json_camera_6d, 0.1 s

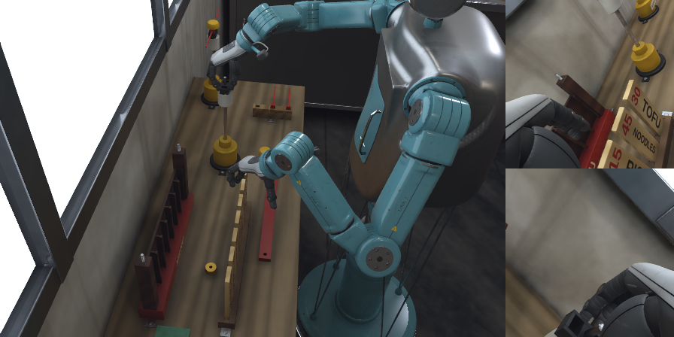R -80 -236 1399, -3 73 68, -100 -6 2, 19, tips 15 29 125, 22 63 125, 4 62 125. L 3 56 1177, -4 74 68, 76 46 -46, 96, tips 15 12 123, 21 -106 124, 4 -106 125. Base. Camera 1065, 4 -74 -68
{"right": {"position": [-0.080, -0.236, 1.399], "rotation": [-0.061, 0.683, -0.728, -0.998, -0.065, 0.023], "gripper": 0.019, "thumb": [0.015, 0.029, 0.125], "index": [0.022, 0.063, 0.125], "middle": [0.004, 0.062, 0.125]}, "left": {"position": [0.003, 0.056, 1.177], "rotation": [0.651, -0.495, 0.576, 0.759, 0.461, -0.460], "gripper": 0.096, "thumb": [0.015, 0.012, 0.123], "index": [0.021, -0.106, 0.124], "middle": [0.004, -0.106, 0.125]}, "base": [0.000, 0.000, 0.000]}

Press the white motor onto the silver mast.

{"right": {"position": [-0.080, -0.235, 1.400], "rotation": [-0.061, 0.682, -0.728, -0.998, -0.065, 0.022], "gripper": 0.004, "thumb": [0.017, 0.058, 0.113], "index": [0.020, 0.046, 0.118], "middle": [0.004, 0.051, 0.121]}, "left": {"position": [0.003, 0.056, 1.177], "rotation": [0.651, -0.495, 0.576, 0.759, 0.461, -0.460], "gripper": 0.096, "thumb": [0.015, 0.012, 0.123], "index": [0.021, -0.106, 0.124], "middle": [0.004, -0.106, 0.125]}, "base": [0.000, 0.000, 0.000]}
